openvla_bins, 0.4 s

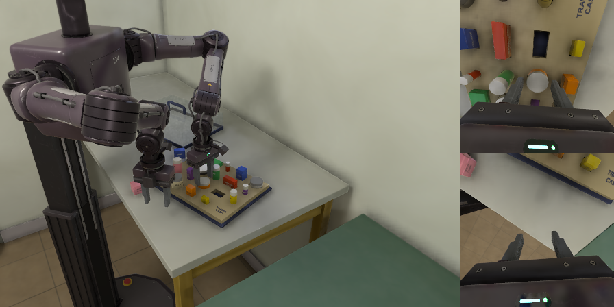R -221 142 1064, -1 86 51, 97 13 -19, 53. L -94 86 1247, -2 86 51, -65 38 -66, 53. Base. Camera 771, 2 -86 -51

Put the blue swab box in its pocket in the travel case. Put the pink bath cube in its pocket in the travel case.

129 120 139 128 120 123 124 145 72 125 128 100 111 90 128 128 128
